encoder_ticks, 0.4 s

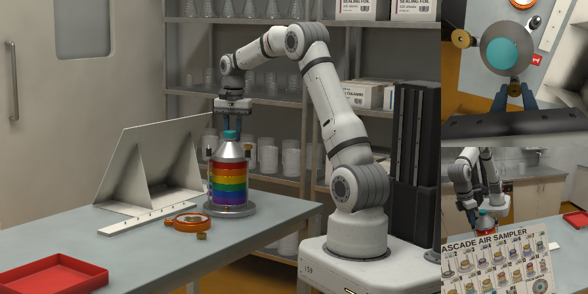R joints 91 29 81 1 70 -134, 56 -587 220, 1 0 -100, 69 -73 1, 25. Torso joints 430. Base. Camera 1144 1181 621, -50 -84 -20, -86 51 0
3078,2376,2968,2054,2849,521,25,430,0,0,2048

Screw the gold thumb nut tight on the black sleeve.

3077,2377,2967,2055,2848,1160,16,430,0,0,2048
